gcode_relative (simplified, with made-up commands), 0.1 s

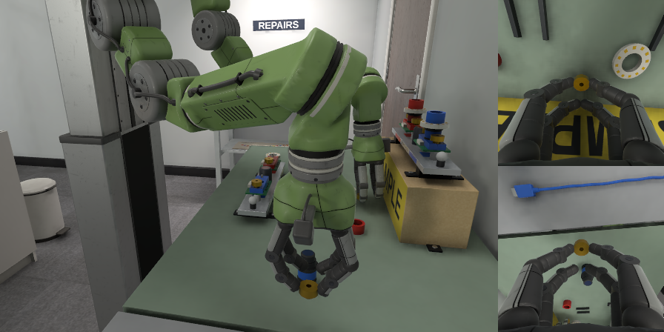R 407 -394 87, 1 12 -99, -100 6 0, 20, tips 18 -17 147, 18 19 147, -18 14 146, -18 -12 145. L 527 30 27, 12 1 -99, -7 100 0, 18, tips 18 18 146, 18 -17 147, -18 -7 143, -18 7 143. Base. Camera 415 -778 366, -21 92 -33, 98 22 -2

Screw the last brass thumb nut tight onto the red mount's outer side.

T1 G91 G1 X0.1 Y4.9 Z0.1 A0.0 B0.0 C0.0 S4.8
T1 M100 (ring) 0.0 -0.9 -0.4
T2 G91 G1 X0.0 Y0.3 Z16.3 A0.0 B0.0 C0.0 S3.6
T2 M100 (thumb) 0.0 1.1 1.2
T2 M100 (index) 0.0 -2.1 1.0
T2 M100 (middle) 0.0 -2.3 1.3
T2 M100 (ring) 0.0 2.4 1.5
